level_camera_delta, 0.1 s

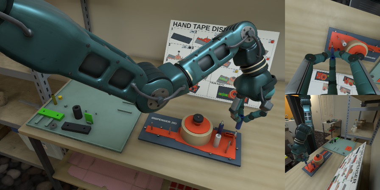R 290 465 469, 0 100 0, -82 0 58, 9, tips 0 -12 152, 11 7 153, -11 6 152. Base. Camera 614, -1 63 78, 100 1 0

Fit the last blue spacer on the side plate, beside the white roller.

R501505499500500501491t500510495i485491491m513493492 B500500500
